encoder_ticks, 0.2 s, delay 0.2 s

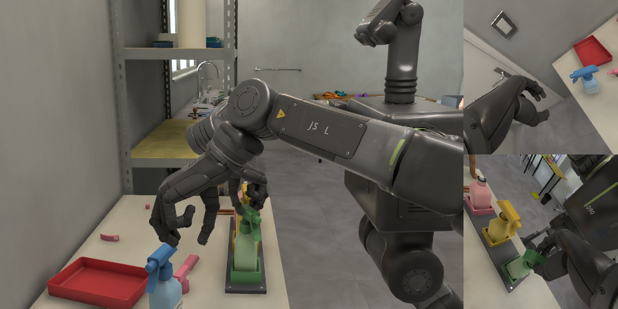R joints 99 6 -96 86 127 -109 -127, 337 -5 196, -2 0 -100, -87 -49 2, 19, tips 14 29 124, 23 62 125, 6 63 125, -10 42 56, -22 42 51. L joints 136 76 -117 122 81 -73 47, 428 329 291, 0 0 -100, -100 0 0, 27, tips 15 -26 125, 24 -68 126, 6 -68 125, -10 -41 66, -21 -39 59. Torso joints 295. Base. Camera 347 860 564, 3 -96 -26, -100 -3 0
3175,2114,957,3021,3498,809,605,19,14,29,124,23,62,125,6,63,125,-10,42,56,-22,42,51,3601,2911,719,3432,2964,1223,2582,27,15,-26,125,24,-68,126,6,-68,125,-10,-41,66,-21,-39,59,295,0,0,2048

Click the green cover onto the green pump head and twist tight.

3162,2113,951,3022,3485,818,602,4,19,67,106,21,43,118,5,45,117,-10,43,56,-22,42,50,3601,2910,719,3431,2965,1223,2581,27,15,-25,125,24,-68,126,6,-68,126,-10,-41,66,-21,-39,59,295,0,0,2048
